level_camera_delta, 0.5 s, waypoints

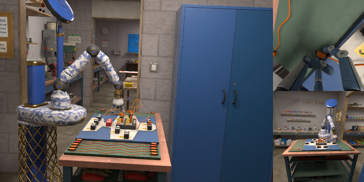R -129 519 2096, -2 96 28, 1 28 -96, 33, tips 0 28 102, 19 11 147, -20 11 147. Base. Camera 555, 1 15 99, 100 -4 0

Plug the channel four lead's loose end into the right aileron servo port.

R500500500499500499477t500500499i485492497m512494499 B500500500
